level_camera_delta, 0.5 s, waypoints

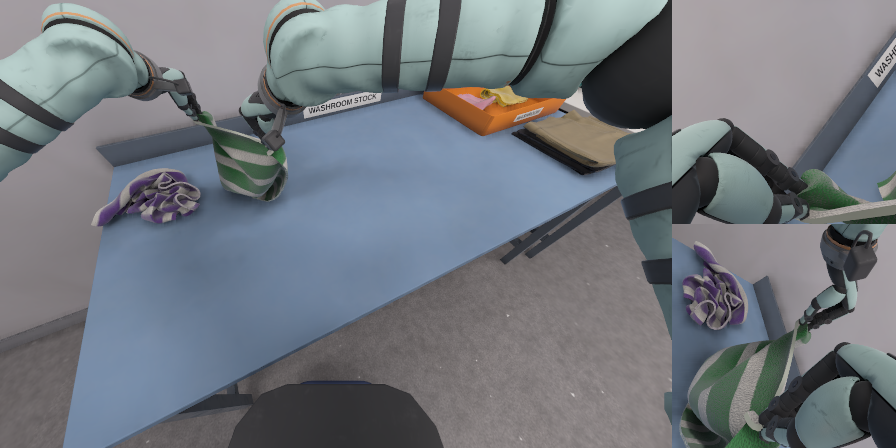R -120 238 366, -1 96 28, -85 -15 51, 0, tips 12 33 105, 18 38 104, 3 42 106. L -298 238 473, 0 96 27, 15 27 -95, 0, tips 12 -32 105, 19 -44 106, 3 -41 105. Base. Head 0 40. Camera 1277, 0 80 60, 100 0 0

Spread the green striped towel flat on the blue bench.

R558456519511507502500t507539476i495477485m501485491 L549457501512496499500t507460475i495529483m503514491 B500500500 E500500
